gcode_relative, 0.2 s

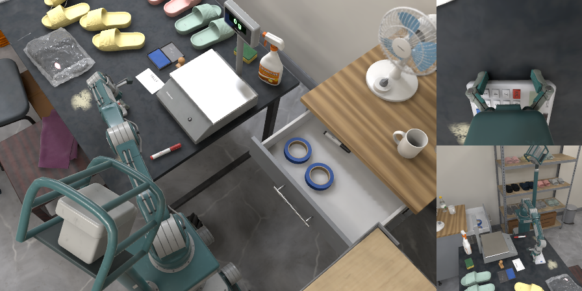R 706 -196 4, -4 -37 -93, -99 13 0, 70. Camera -392 77 1580, 38 -27 -89, -59 -81 -1

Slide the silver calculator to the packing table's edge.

G91 G1 X1.8 Y27.6 Z0.2 A0.0 B0.0 C5.4 S69.8
